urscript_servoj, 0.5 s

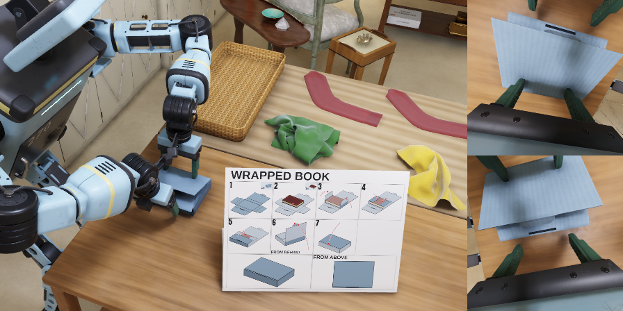R joints 130 33 -112 112 98 -52 -17, 459 -58 38, -1 35 -94, 100 2 0, 90. L joints 126 27 -101 108 93 -79 -10, 462 76 58, 0 -3 -100, -100 0 0, 79. Torso joints 358. Base. Camera 905 -794 991, -23 71 -67, 94 35 4
servoj([2.2744, 0.5717, -1.9503, 1.9470, 1.7110, -0.9051, -0.3004]) # right
rq_move(46) # right
servoj([2.2057, 0.4701, -1.7623, 1.8830, 1.6229, -1.3755, -0.1738]) # left
rq_move(71) # left
set_torso([0.358])
set_base([0.000, 0.000, 0.0000])

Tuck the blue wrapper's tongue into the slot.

servoj([2.2570, 0.5214, -1.9438, 1.9220, 1.6921, -0.8982, -0.2661]) # right
servoj([2.1989, 0.4733, -1.7682, 1.8821, 1.6148, -1.3713, -0.1779]) # left
set_base([0.000, 0.000, 0.0002])
